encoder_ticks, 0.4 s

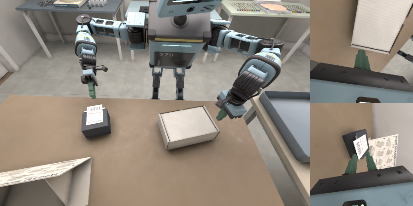R joints 111 107 -93 128 59 -13 -64, 483 -443 114, 87 25 -42, 40 12 91, 26. L joints 138 29 -100 74 107 -88 -30, 616 173 140, -1 -9 -100, -96 -27 4, 0. Torso joints 309. Base. Camera 999 -125 667, -65 1 -76, -2 100 3
3316,3263,993,3505,2723,1903,1321,26,3620,2372,910,2886,3270,1049,1702,0,309,0,0,2048

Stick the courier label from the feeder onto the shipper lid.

3420,3171,855,3442,2527,1904,1493,26,3620,2373,910,2887,3270,1049,1703,0,309,0,0,2048
